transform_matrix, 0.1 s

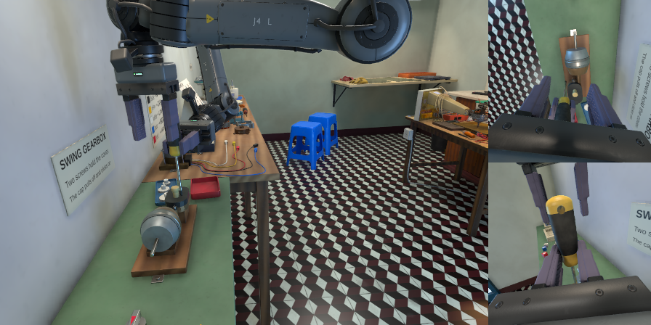R 293 72 228, 33 94 -5, 94 -33 0, 26. L 317 137 276, 0 0 -100, 94 -33 0, 58. Base. Camera 200 685 409, -8 -93 -35, -99 10 -4
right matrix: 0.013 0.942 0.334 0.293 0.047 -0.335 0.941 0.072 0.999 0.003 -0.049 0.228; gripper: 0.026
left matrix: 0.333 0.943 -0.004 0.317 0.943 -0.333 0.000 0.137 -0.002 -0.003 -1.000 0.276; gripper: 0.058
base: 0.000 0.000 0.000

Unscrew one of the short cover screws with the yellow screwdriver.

right matrix: 0.014 0.942 0.335 0.293 0.046 -0.335 0.941 0.073 0.999 0.002 -0.048 0.228; gripper: 0.000
left matrix: 0.333 0.943 -0.004 0.316 0.943 -0.333 -0.001 0.138 -0.002 -0.003 -1.000 0.275
base: 0.012 -0.003 -0.065
